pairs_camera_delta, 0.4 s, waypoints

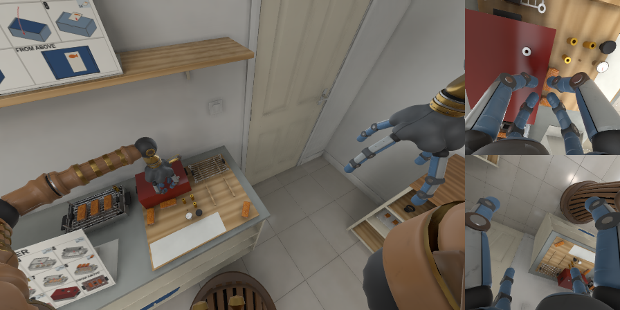R 436 25 481, 0 66 75, -99 9 -8, 195, tips 0 -110 179, 109 0 179, 0 109 179, -109 0 179. L -341 157 880, 0 66 75, 99 9 -8, 30, tips 0 25 179, 25 0 178, 0 -24 179, -25 1 179. Base. Camera 906, 0 -66 -75

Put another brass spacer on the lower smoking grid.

R: position x=+1 y=+0 z=+0 | L: position x=+96 y=+13 z=+3 rotation rx=+0.0 ry=+2.0 rz=+2.0 grip=-1 thumb thumb_x=+0 thumb_y=-1 thumb_z=+0 index index_x=+0 index_y=+0 index_z=+0 middle middle_x=+0 middle_y=+0 middle_z=+0 ring ring_x=+1 ring_y=+0 ring_z=+0 | base forward=+0 left=+0 turn_left=+0.0
